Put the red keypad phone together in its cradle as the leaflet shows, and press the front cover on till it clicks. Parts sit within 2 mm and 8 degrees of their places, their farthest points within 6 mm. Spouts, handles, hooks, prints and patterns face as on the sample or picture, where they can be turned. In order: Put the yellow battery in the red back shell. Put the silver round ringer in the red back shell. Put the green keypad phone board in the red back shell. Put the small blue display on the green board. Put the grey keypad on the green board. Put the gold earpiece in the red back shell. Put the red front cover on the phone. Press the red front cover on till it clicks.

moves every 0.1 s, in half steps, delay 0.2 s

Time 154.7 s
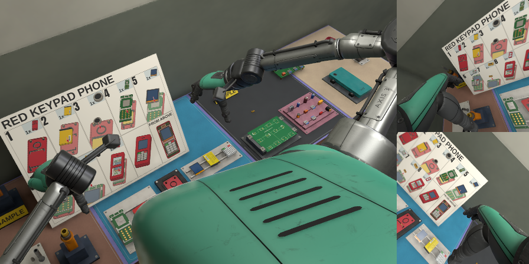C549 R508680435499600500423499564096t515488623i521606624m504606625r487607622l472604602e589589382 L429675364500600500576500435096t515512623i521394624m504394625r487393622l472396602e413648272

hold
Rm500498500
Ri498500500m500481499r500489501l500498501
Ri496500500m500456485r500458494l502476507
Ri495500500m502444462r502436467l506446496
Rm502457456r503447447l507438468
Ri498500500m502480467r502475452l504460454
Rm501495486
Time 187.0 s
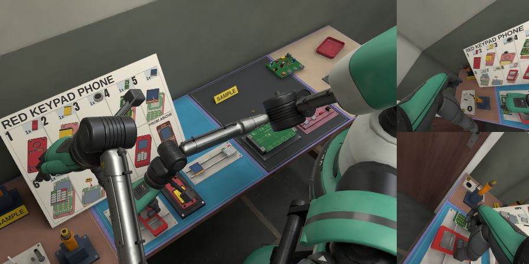C549 R462724374495600497417494445025t516519607i516575608m506544574r490541566l479539560e558677430 L445645354500600500591500459096t515512623i521394624m504394625r487393622l472396602e493636273

R504508501
R504508501
R503508500
hold
R499504499
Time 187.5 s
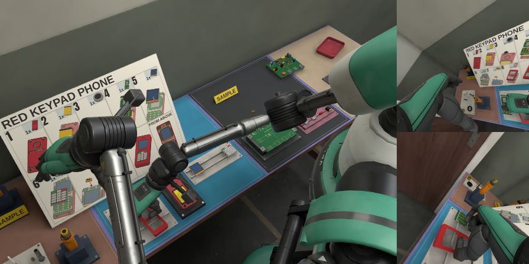C549 R463726374495600497417494445025t516519607i516575608m506544574r490541566l479539560e558678430 L445645354500600500591500459096t515512623i521394624m504394625r487393622l472396602e493636273

R497504500
R496504502
R496504502
R496504499
R500500500
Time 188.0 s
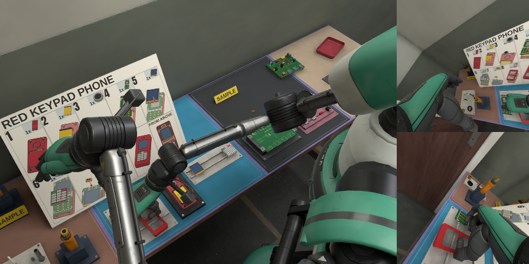C549 R462727374495600497417494445025t517519607i516575608m506544574r490541566l479539560e558678429 L445645354500600500591500459096t515512623i521394624m504394625r487393622l472396602e493636273

hold
hold
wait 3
R504500501
R509500505t500499500
R512500508
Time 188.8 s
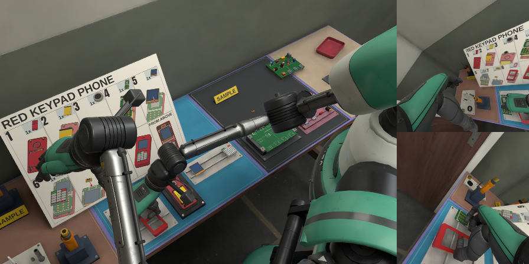C549 R462727374495600497417494445025t516519607i516575608m506544574r490541566l479539560e558678429 L445645354500600500591500459096t515512623i521394624m504394625r487393622l472396602e493636273

R513500509
R513500509
R510500506
R504494504
R496490499
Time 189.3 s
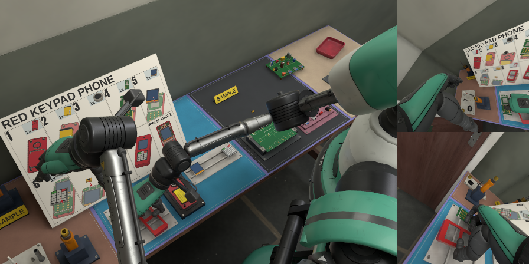C549 R466727376495600497417494445026t516518606i516575608m506544574r490541566l479539560e561679432 L445645354500600500591500459096t515512623i521394624m504394625r487393622l472396602e493636273

R467490486
R441494477
R443496476
R462496485
R481496494
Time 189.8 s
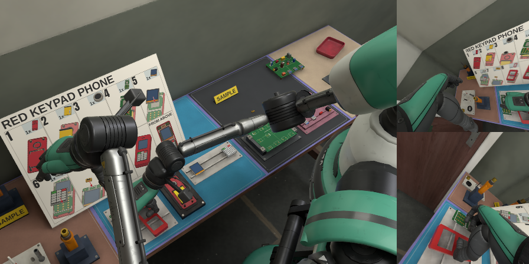C549 R458726373496600497417495445026t516518607i516575608m506544574r490541566l479539560e553675425 L445645354500600500591500459096t515512623i521394624m504394625r487393622l472396602e493636273

R493498499
hold
hold
hold
R513500503501498499500t500498501i500503500
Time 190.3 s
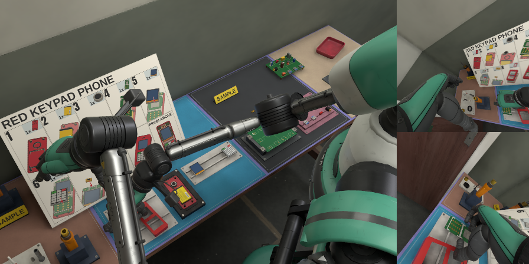C549 R454726372495600497417494445026t516518607i516575608m506544574r490541566l479539560e551674423 L445645354500600500591500459096t515512623i521394624m504394625r487393622l472396602e493636273

R529500510503496497500t500497501i500504500
R545502516503494497500
R554502521503494497500
R549502520502494494500
R538500515502494494500
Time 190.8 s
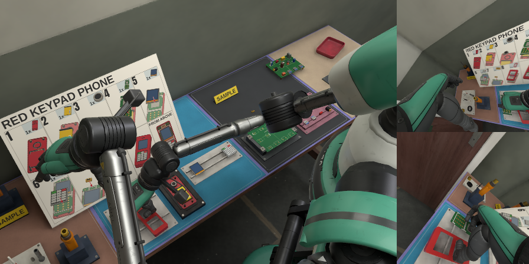C549 R462726375497600499419497442030t516515608i516579608m506544574r490541566l479539560e557677430 L445646354500600500591500459096t515512623i521394624m504394625r487393622l472396602e493636273

R523500507503494497500
R510502504
R504508501
R501512501
R500514500
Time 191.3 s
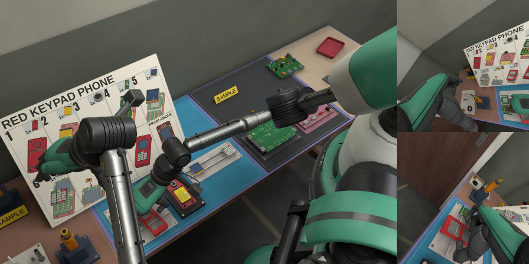C549 R468727377499600500421500439031t516515607i516579608m506544574r490541566l479539560e560678433 L445646354500600500591500459096t515512623i521394624m504394625r487393622l472396602e493636273

R500510500
R506506502
R510502506
R513500509
R515498513
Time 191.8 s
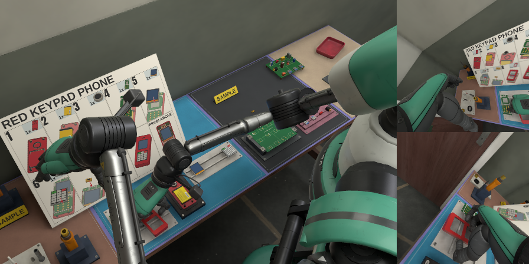C549 R469729378499600501421500439031t516515607i516579608m506544574r490541566l479539560e561678433 L445646354500600500591500459096t515512623i521394624m504394625r487393622l472396602e493636273

R513498509
R509498508
R504490504
R500482500
R493484496
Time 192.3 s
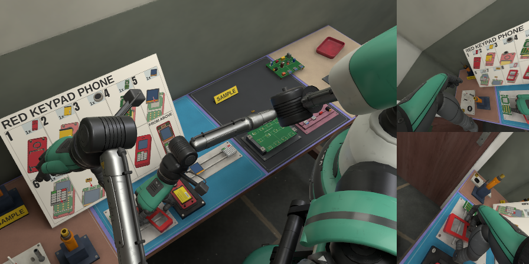C549 R472728380499600501421500439031t516515607i516579608m506544574r490541566l479539560e564679436 L445646354500600500591500459096t515512623i521394624m504394625r487393622l472396602e493636273

R485490492500502500500
R468494485500506500500
R452494479500506500500
R442494472500506500500
R439496472500506500500
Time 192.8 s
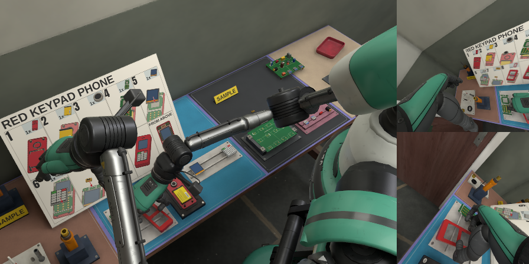C549 R466726377500600500419500441031t516515607i516579608m506544574r490541566l479539560e558677431 L445645354500600500591500459096t515512623i521394624m504394625r487393622l472396602e493636273

R451498477500506500500
R464498484500506500500
R478498491
R490498496500502503500
hold
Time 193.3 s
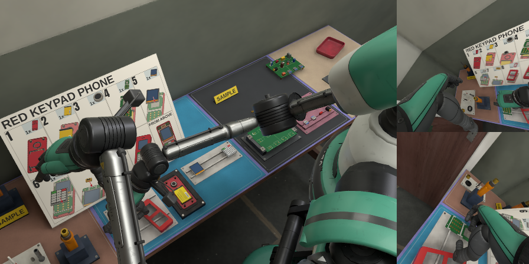C549 R454725372501600500416501445031t516515607i516579608m506544574r490541566l479539560e549672421 L445646354500600500591500459096t515512623i521394624m504394625r487393622l472396602e493636273

hold
hold
R493506499501502499500t500502500i500499500e490490496
R487514499i500497499m500500499r500500499l500500499e483482493
R487516499t500502499i500498500m499500500r500499500l500499500e484484491
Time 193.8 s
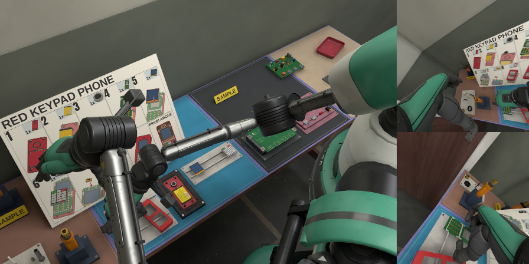C549 R453726372500600501416500446030t516515607i516579608m506544574r490541566l479539560e548671421 L445645354500600500591500459096t515512623i521394624m504394625r487393622l472396602e493636273

R492516500501500499500t499500500i500499500m499500500l500499500e488488492
R497514500t500504499i501496500m500500498r500500499l500500499e491492495
R499508499501502499500t500502499i500499499m501500500r500501500l500501500e494494498
R500504500t500504499i500496499m501500498r500500498l500501499e497496500
Rt500499500i499501500m500500501r500500501l501500501
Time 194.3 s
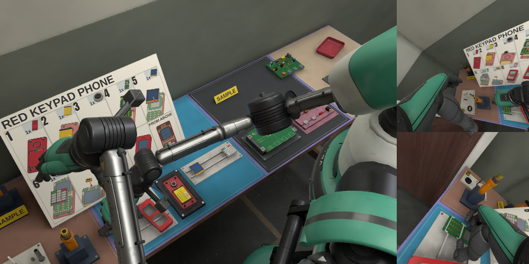C549 R451730372502600502415502447025t516519607i517574607m506544573r490540565l478539559e545668419 L445646354500600500591500459096t515512623i521394624m504394625r487393622l472396602e493636273

hold
hold
Rt501504500i501495500m500500501
R500502500i501495500
Re498494506
Ri500495500
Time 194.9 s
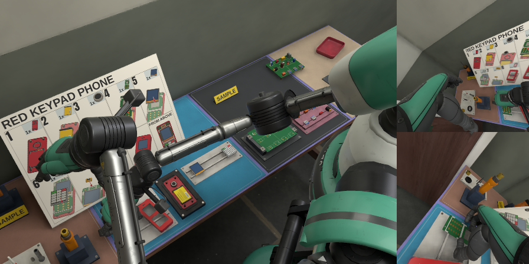C549 R451730372502600502415503447021t516522606i517571607m506544574r490540566l479539560e545668419 L445645354500600500591500459096t515512623i521394624m504394625r487393622l472396602e493636273

hold
Rt500501500i500496500
Rt500503500i500501500
hold
Rt501504500
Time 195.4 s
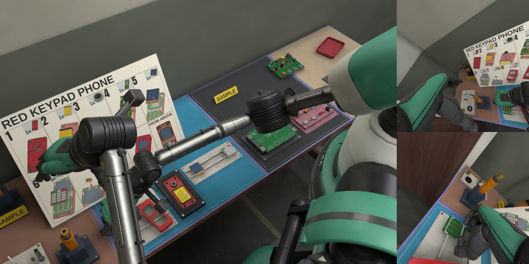C549 R451730372502600502415503447016t517525606i517567607m506544574r490540566l479539560e544667420 L445645354500600500591500459096t515512623i521394624m504394625r487393622l472396602e493636273

Rt501503501i500501500
Rt501503501
Rt500503501
hold
hold
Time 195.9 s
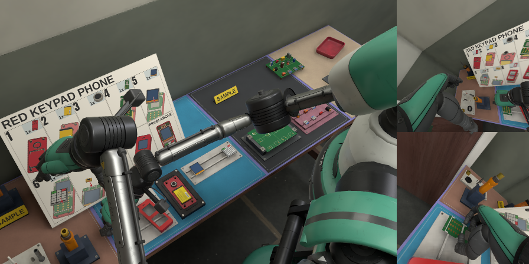C549 R451730372502600502415503447012t518529606i517569608m506544574r490540566l479539560e544667420 L445645354500600500591500459096t515512623i521394624m504394625r487393622l472396602e493636273

Rt500501500
hold
Rt500501500
Rt500497500i500499500
Rt500500499i500496499m500500498r500500498l500500498
Rt501501499i501495498m500500497r500500497l500500497
R501498499m500500497l501500497
R501490499t500503500i500497499m500500497r500500497l501501497
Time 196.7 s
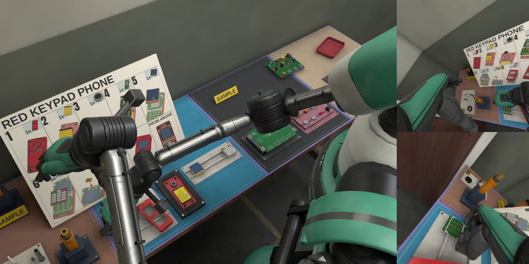C549 R451730372502600502415503447009t517531605i517567607m506544573r490540565l479539558e544667420 L445646354500600500591500459096t515512623i521394624m504394625r487393622l472396602e493636273

R504480504499498501500t500502500i500498500m500500497r500500497e500492518
R509470508t500502500m500500497l500500498
R513472512499498499500t500500502i500498502m500500504r500500504l500499504
Rt500501502i500497502
R503496503t499502501i500497501m500500505
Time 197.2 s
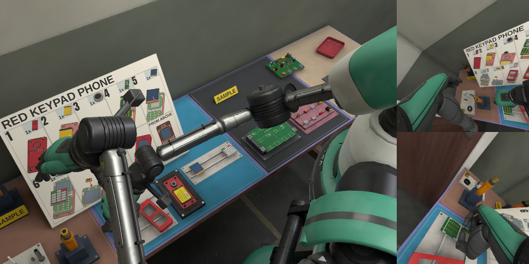C549 R452725373502600501416502446004t518534605i518563606m506543569r490540562l479539556e545666425 L445645354500600500591500459096t515512623i521394624m504394625r487393622l472396602e493636273

Ri501495500
Rt500502500i501495500
Rt500502500i500495500
Ri500495500
Rt500502500i500495500
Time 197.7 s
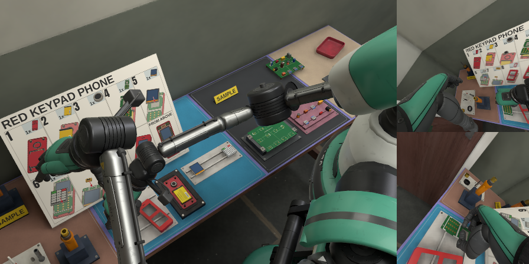C549 R453725373502600501416502446000t517536607i519557608m506543574r490540566l479539560e545666425 L445646354500600500591500459096t515512623i521394624m504394625r487393622l472396602e493636273

Rt500502500i501495500
Rt500495500i499507500
R500502497t500489500i498514499
R498506496t499484500i498515499
R498508496t499486501i498516500
